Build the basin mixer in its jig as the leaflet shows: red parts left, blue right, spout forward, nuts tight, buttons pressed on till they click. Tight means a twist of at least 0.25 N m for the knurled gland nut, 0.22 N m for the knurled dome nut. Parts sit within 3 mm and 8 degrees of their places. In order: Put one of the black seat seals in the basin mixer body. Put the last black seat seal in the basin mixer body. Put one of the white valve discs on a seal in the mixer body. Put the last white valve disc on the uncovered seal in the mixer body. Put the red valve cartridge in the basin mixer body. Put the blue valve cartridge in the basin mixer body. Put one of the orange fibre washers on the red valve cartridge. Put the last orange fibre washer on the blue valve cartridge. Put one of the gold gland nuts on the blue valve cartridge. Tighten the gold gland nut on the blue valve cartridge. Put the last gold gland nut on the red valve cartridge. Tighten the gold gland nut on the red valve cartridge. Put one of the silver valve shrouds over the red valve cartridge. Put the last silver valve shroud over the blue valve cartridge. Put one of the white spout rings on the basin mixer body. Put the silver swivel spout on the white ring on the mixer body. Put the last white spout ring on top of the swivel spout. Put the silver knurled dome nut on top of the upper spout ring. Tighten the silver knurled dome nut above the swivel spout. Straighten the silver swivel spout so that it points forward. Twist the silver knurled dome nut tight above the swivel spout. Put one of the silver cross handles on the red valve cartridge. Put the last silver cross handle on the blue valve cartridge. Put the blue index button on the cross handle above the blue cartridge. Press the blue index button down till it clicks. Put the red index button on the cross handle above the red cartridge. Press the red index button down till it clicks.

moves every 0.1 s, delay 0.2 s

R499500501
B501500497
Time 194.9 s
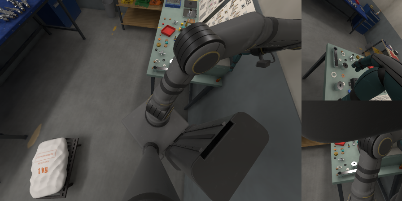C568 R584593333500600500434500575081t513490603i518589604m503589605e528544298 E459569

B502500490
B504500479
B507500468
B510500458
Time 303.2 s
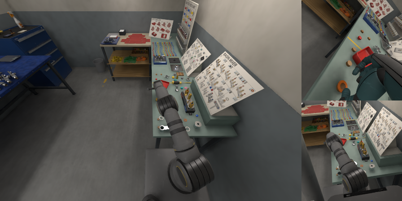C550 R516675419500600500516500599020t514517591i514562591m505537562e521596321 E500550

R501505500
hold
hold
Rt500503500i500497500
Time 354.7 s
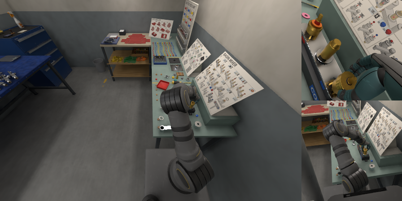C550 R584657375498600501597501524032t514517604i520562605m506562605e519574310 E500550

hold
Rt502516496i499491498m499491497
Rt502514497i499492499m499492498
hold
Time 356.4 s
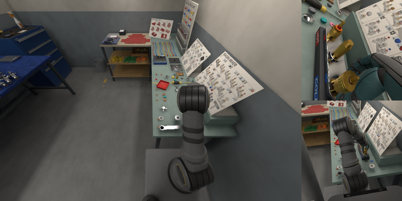C550 R584658374500600498559501581044t513511604i520567605m505568605e541559301 E500550

R501496501501464500500e566501474
R501497501501460501500e570510473
R501497501501454502500
R501496502501446502500e570530477
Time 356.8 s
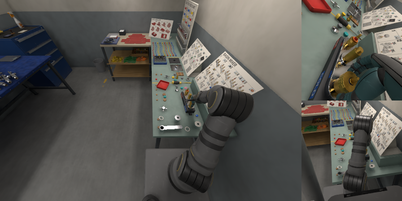C550 R583657374501600498520502598044t512511604i520567605m505568605e563558293 E500550

R502496503502439502500e564539485
R502496502502434502500e553547497
R502498501501431502500
R502499500500432502500
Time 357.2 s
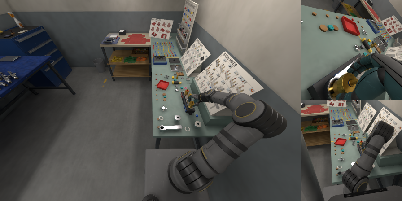C550 R583657375502600499455501590044t512511604i520567605m505568605e584569288 E500550

R501500499499440502500
R501501499499453501500
R501501498499471501500
hold
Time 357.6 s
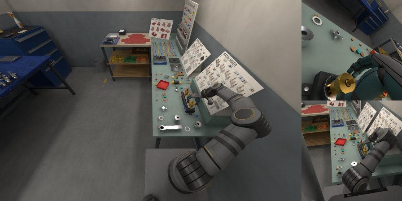C550 R583656375501600500408500539044t512511604i520567605m505568605e590584296 E500550

hold
R500500500
hold
Rt500501500i500499500m500499500
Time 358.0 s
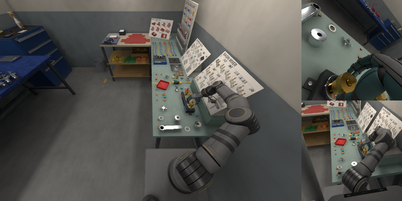C550 R584656375500600500404500528044t512511604i520567605m505568605e590587298 E500550

R500500500500501500500t500505500i500495500m500495500
R500500500500502500500
R500499500500503500500t500505500i500495500m500495500
R500499500500503500500t500499500i500495500m500495500
R500499500500512500500t500499500i501500500m500497500
R500500500500524500500t501507499i500497499m500497499
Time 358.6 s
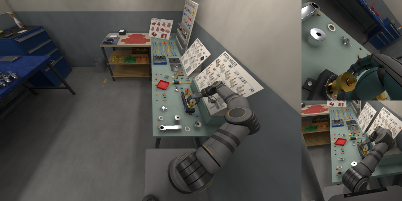C550 R584656375500600500405500530036t513514605i520563605m505563606e590587298 E500550

R500500500500541500500t501517497i499493498m500493497
R500500499500555500500t502524494i499489498m500490496
R500499499500564500500
R499500499500568500500t504524494i499489498m500490497
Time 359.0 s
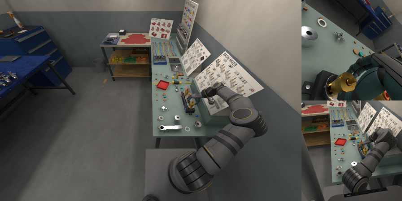C550 R584656375500600500423501564032t511516604i520561605m505560605e589578291 E500550

R499500499500566500500t505523494m499489497
R499501499500561500500
R500501499500555500500
R500500499500548500500
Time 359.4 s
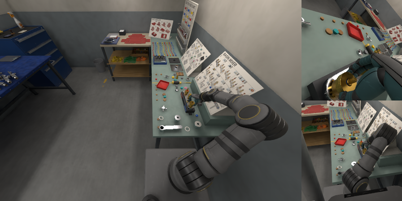C550 R584657375500600499487501599031t510517604i521560605m505560605e576563288 E500550

R499500499500541499500
R499500499500537499500t506522494i498488497e433495524
R499500500500536499500
R499501500500540499500e429511524
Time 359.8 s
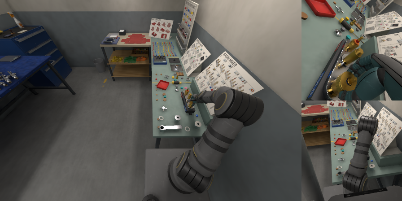C550 R584657375499600499537501593031t512517604i521561605m505560605e554557296 E500550

R498500500500544499500
R499500501499548499500
R499499501499555498500
R499499502499560498500
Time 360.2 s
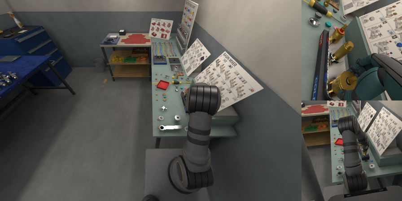C550 R584657374498600500572501570031t513517604i521562605m504560605e532562303 E500550

R498499502500558498500t501522494i498487497m500491497
R498499502500548498500
R498499502500531499500
hold
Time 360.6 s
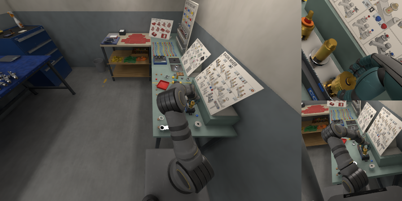C550 R584656374499600500599501512031t513516604i520561605m504559605e518577311 E500550

hold
hold
hold
R499499501499499500500t504516497i499491499m501493498
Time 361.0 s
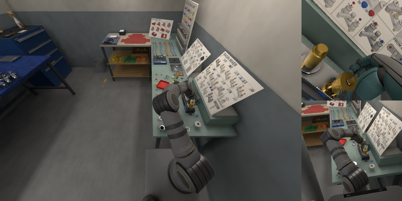C550 R584656374500600501600500492031t511517604i520561605m504560605e517580313 E500550

R499499501499496500500t501505500i500497500m500498500
R499499501499484500500t500499500i500501500m500501500
R499500501499470500500t500499500
R500500501500453500500t500499499i500502499m500502499
R500501500500443500500t500498500i500502500m500502500
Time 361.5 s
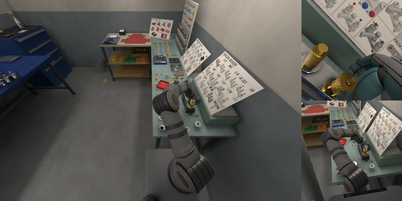C550 R584656374500600500600500501034t511515604i521562606m504561606e517577311 E500550

R500501500500442500500t500495500i500505500m500506500
R500500500500446500500t501496500
R500499501501451500500t501498500i499502500m501503500
R500497501501456500500t501500500
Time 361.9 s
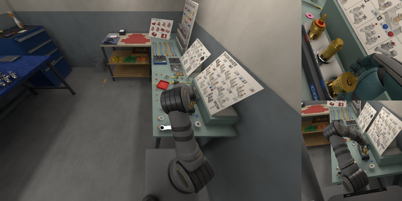C550 R584657374500600499581501558042t511512604i521566605m504566606e531563304 E500550

R501496501501460500500
R501496501501463500500e569495474
R501497501501464501500e567503474
R500497502501460501500
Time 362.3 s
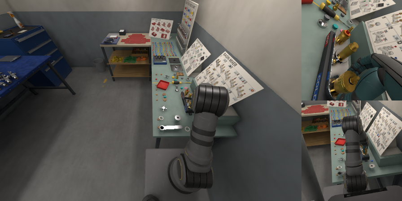C550 R584657374501600499538501592044t512511604i520567605m505567606e554558296 E500550

R500497502500453502500e570521475
R501496502501446502500
R502496502501439502500
R502497502501434502500
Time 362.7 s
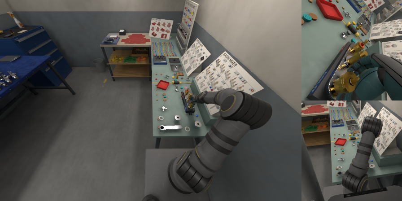C550 R583657375502600498488502599044t512511604i520567605m505567606e575563289 E500550

R502498501501431502500
R502500500500434502500
R502501499500442502500
R501501498499455502500
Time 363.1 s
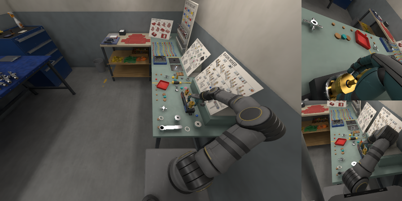C550 R583656376502600500423501564044t512511604i520567605m505567606e590579291 E500550

R500501498499472501500
hold
hold
hold
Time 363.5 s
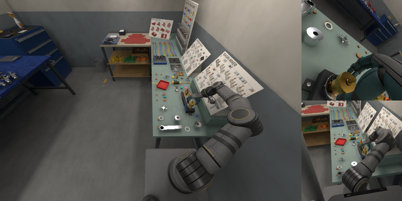C550 R584656375500600500404500529044t512511604i520567605m505567606e590588298 E500550

hold
R500500500500501500500t500505500i500496500m500495500
R500500501500502500500i500495500
R500500501500503500500t500505500i500495500m500495500
R500500500500505500500t500504500i500495500m500494500
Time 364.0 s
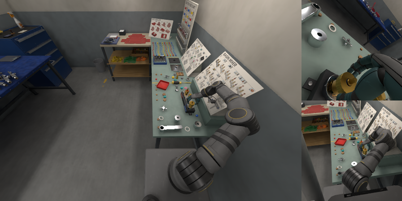C550 R584657375500600500404500528040t512513604i520565605m505565606e590588298 E500550

R500500500500516500500t500499500i501500500
R500500500500529500500t501505500i500498500m500498499
R501499500500546500500t502514498i499494499m500495498
R501499499500558500500t503523494i498489497m499491496
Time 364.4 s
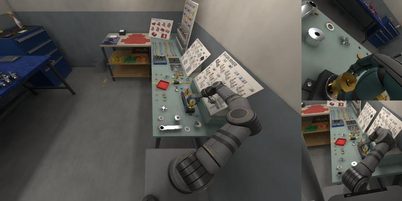C550 R583657375500600500409500542036t512514604i520563606m505561606e591585295 E500550

R500499499500566500500t503523494i499489497m499490496
R499500499500569500500t504524493i499488497m500489496
R499500499500565500500t504523494m500489497
R499500499500559500500
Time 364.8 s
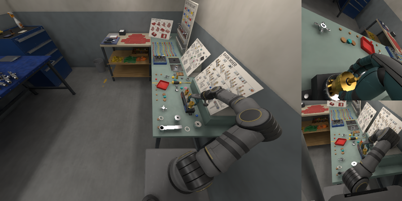C550 R584657375501600499449501586031t511517604i520561605m505560605e584570287 E500550

R499500499501553500500
R499500499501546500500
R499500499501541500500
R499500500500537500500e431497524
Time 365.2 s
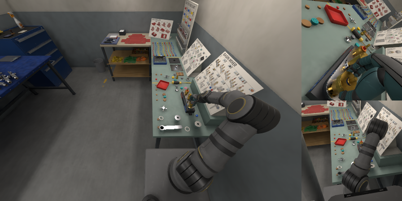C550 R584657375500600499513501599031t510517604i521561605m505560605e564559293 E500550

R499500500500537499500
R499500500499541499500t506523494i498487498e427514524
R499499500500545499500
R500499501500551498500
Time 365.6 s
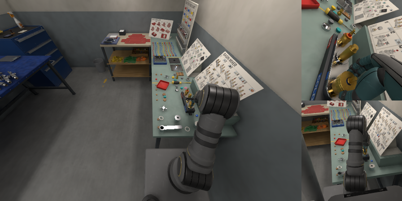C550 R584657375499600499554501584031t511518604i521561605m505560605e542559300 E500550

R499499501500558498500
R499499502500561498500e450549526
R499499502500556498500
R499499502500543498500
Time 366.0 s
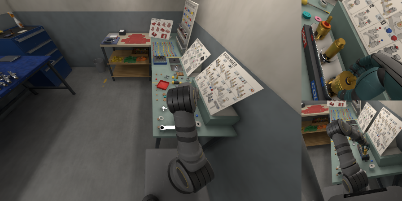C550 R584657374499600500595501531031t513517605i521561606m505559605e521571308 E500550

R499500502500526499500
hold
hold
hold
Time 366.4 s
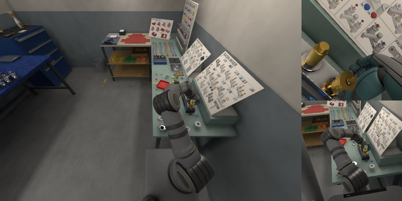C550 R584656374500600500600500493031t512517605i520561606m505559605e518579313 E500550

hold
R500499502499499500500t503513497i499493498m500495498
R500499502499496500500t500501500i500499500m500499500
R500499502500485500500t500499500i500501500m500501500
R500500501500471500500t500499500i500502500m500501500
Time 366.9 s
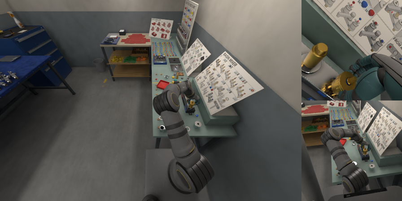C550 R584656374500600500600500493032t512516605i521561606m505560605e518579313 E500550

R500500501500453500500t500499500i500502500m500502500
R500501500500442500500t500498500i500502500m500502500
R500500499500441500500t500495500i500505500m500506500
R500500499500446500500t501496500i500504500m501505500
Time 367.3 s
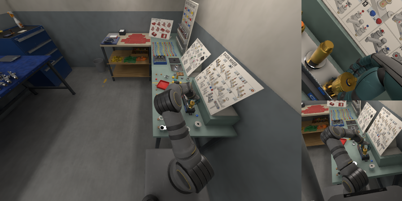C550 R584657375500600500596500528037t512513605i521564606m504562606e522570308 E500550

R499499500500452500500t501499500
R500498501501457501500
R500497501501460501500e572486475
R501496502501463501500i499500500
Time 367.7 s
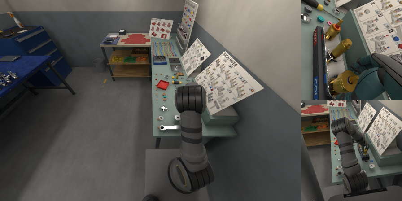C550 R584658374500600498558501582045t512510605i521568606m505567606e542559300 E500550

R501496502501463500500
R501497502501459501500e570512473
R501497502501453501500
R501496502501446502500
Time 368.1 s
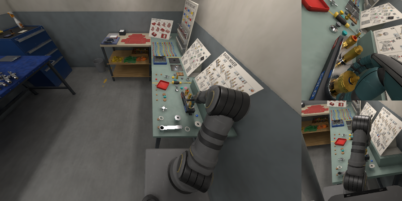C550 R583658374501600498523501597044t512511605i520568606m505567606e564559293 E500550

R501496502501440502500
R502496502501434502500
R502498501501431502500
R502499500501433502500
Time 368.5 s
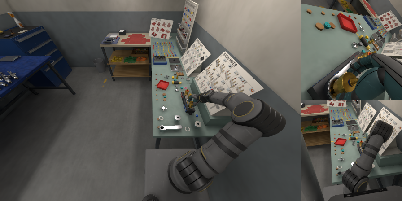C550 R583657375502600499454502589044t512511605i520568606m505567606e585570288 E500550

R501501499500441502500
R501501498499455501500
R500501498499473501500
hold
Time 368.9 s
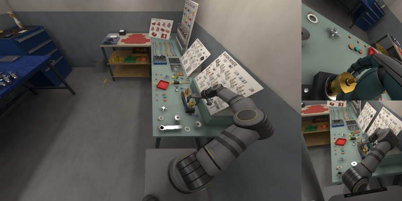C550 R583656375501600501410500543044t512511605i520568606m505567606e591586296 E500550

hold
hold
hold
Rt500505500i500496500m500495500
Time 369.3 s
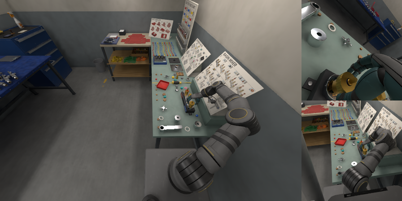C550 R584657375500600500404500528044t512511605i520568606m505567606e590588298 E500550

R500500500500502500500i500495500m500494500
Rt500505500i500495500m500494500
R500500500500505500500t500500499i500494500m500494500
R500500500500515500500i500494500m500499500
R500500500500529500500t501506499i500497499m500497499
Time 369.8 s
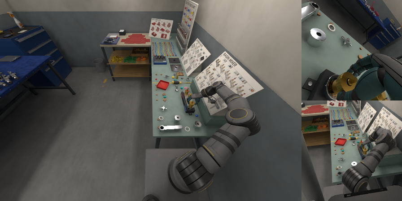C550 R583657375500600500405500530036t512514605i520563606m505562606e590588297 E500550

R501499500500546500500t501516497i500495498m500494497
R501499500500559500500t502524495i499491497m499489496
R501499500500566500500t502521496m499490497
R500500500500568500500t502522495i498490498m500489497
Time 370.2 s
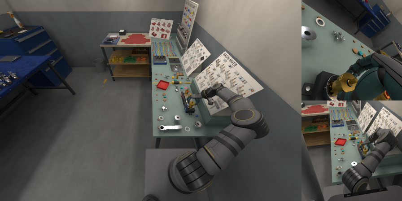C550 R583657375500600500421500561033t513516604i520561605m506561605e590578290 E500550

R501500500500564500500t502523494m500489496
R501500499500559499500
R501500499500553499500t503522494
R501500499501546499500
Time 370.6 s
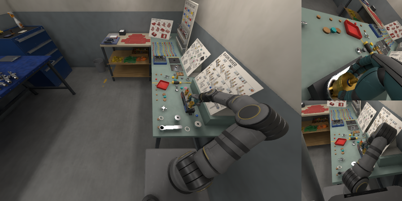C550 R583657375500600499484501599032t512517604i520561605m505561605e575563289 E500550

R501500499501540500500
R501500499500536500500e434498524
R501500500499537500500
R500500500499540499500e427514525
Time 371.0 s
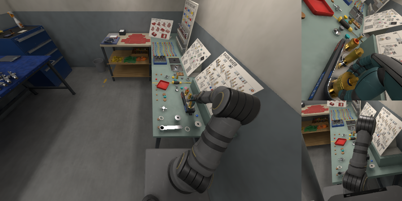C550 R584657375499600500536500593032t513518604i520562605m505562605e553557296 E500550

R500500500499544498500
R501499500499550498500e430533524
R501499500499558498500
R500499500499560498500t500520494i498488497
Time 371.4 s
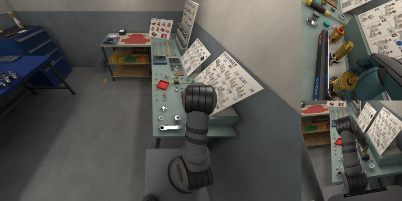C550 R584657375498600500574502567032t514518604i520562605m505562605e530563304 E500550

R499499500499556498500
R499499500499543498500
R499499500499525499500
R499499500499511499500t500519496i499490498m500490497
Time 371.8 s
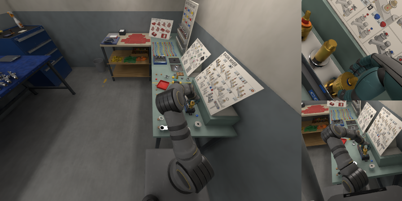C550 R584657375499600501600501508032t514517604i520561605m505561605e518578312 E500550

Rt500514497i499492498m500492498
Rt500514497
R500499499500500500500t500517496i499491498m500490497
Rt500515497i499492499m500491498
